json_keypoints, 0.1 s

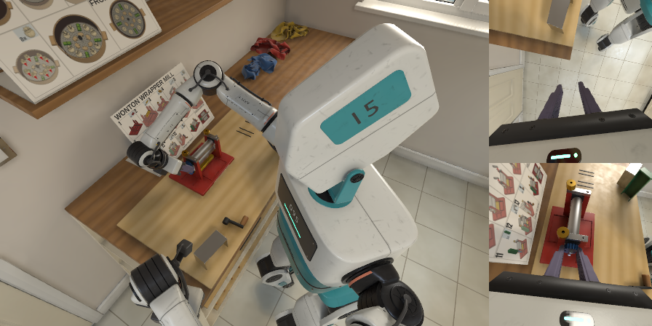R 375 -410 965, -44 -36 -82, -66 75 3, 31. L 459 99 1049, 1 0 -100, -88 48 -1, 41. Base. Camera 358 279 1773, -19 -61 -77, -96 29 0
{"right": {"points": [428.5, -366.7, 1063.3, 392.3, -428.8, 964.0, 358.7, -391.0, 965.5]}, "left": {"points": [457.9, 98.7, 1168.8, 431.9, 113.0, 1048.6, 485.2, 84.1, 1048.9]}, "base": [0.0, 0.0, 0.000]}

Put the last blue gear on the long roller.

{"right": {"points": [426.7, -368.8, 1063.3, 387.1, -427.2, 964.1, 360.1, -396.8, 965.3]}, "left": {"points": [457.9, 98.4, 1168.9, 431.9, 112.7, 1048.7, 485.2, 83.8, 1049.1]}, "base": [0.0, -0.1, 0.000]}
